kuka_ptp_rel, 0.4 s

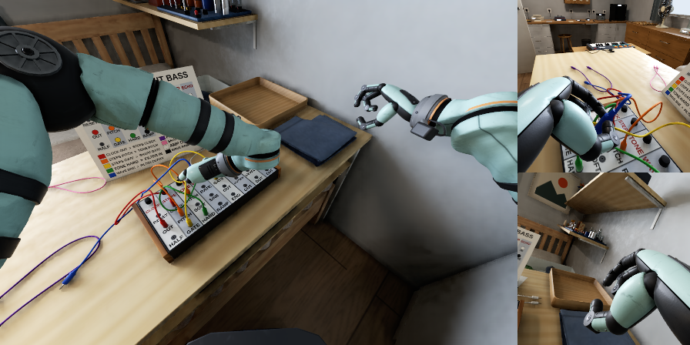R joints 35 70 -1 122 76 -54 62, 545 -241 1097, 44 52 -73, 83 5 55, 13, tips 14 22 91, 14 57 91, 5 37 62. L joints 122 25 -114 92 -133 140 -10, 496 140 973, 56 47 -68, 64 -77 -2, 0, tips 15 -29 90, 15 -47 92, 6 -37 53. Torso joints 204. Base. Head -3 38. Camera 170 -7 1324, 67 -4 -74, -5 -100 1

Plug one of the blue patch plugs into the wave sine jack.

R: PTP_REL {A1 -0.08, A2 0.08, A3 0.13, A4 0.19, A5 -0.02, A6 -0.06, A7 0.16}
R: GRIP(12.9)
L: PTP_REL {A1 -9.70, A2 -17.41, A3 -10.18, A4 -24.63, A5 -1.02, A6 4.24, A7 3.67}
L: GRIP(0.1)
